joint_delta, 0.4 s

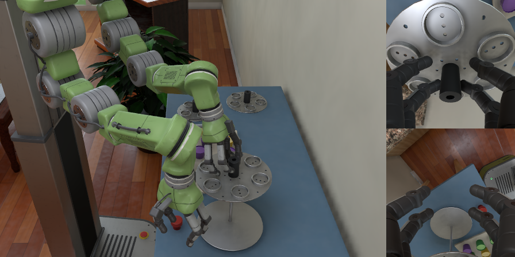R joints 40 -10 89 31 125 142 -70, 424 -483 233, 0 0 -100, -90 43 0, 53, tips 18 -35 147, 18 34 147, -18 34 147, -18 -34 147. L joints -49 32 28 54 132 118 74, 520 -249 233, 32 -13 -94, 39 92 0, 49, tips 18 33 147, 18 -33 147, -18 -19 145, -18 19 145. Torso joints 811. Base. Camera 518 -1054 919, -9 81 -58, 99 12 0

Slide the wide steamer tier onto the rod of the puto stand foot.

R500499500500500500500501t500500500i500500500m500500500r500500500 L500495462502533438539501t500500500i500500500m500524489r500476489 B500500500
